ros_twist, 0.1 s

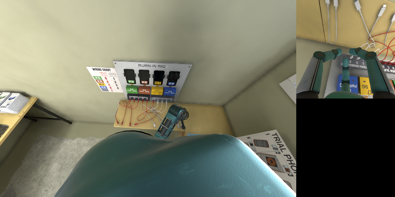R 270 -378 151, 45 -23 -86, 70 69 18, 23, tips 0 -20 153, 17 10 153, -17 10 153. Base. Head -30 57. Camera 90 -35 855, 47 -27 -84, -49 -87 0

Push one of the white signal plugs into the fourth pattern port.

twist: {linear: {x: -0.170, y: -0.021, z: -0.110}, angular: {x: 0.57, y: 0.81, z: 0.48}}
gripper: {position: 0.023}
thumb: {thumb_x: 0.000, thumb_y: 0.000, thumb_z: 0.000}
index: {index_x: 0.000, index_y: 0.000, index_z: 0.000}
middle: {middle_x: 0.000, middle_y: 0.000, middle_z: 0.000}
cmd_vel: {linear: {x: 0.000, y: 0.000}, angular: {z: 0.00}}
head: {pan: 0.00, tilt: 0.00}
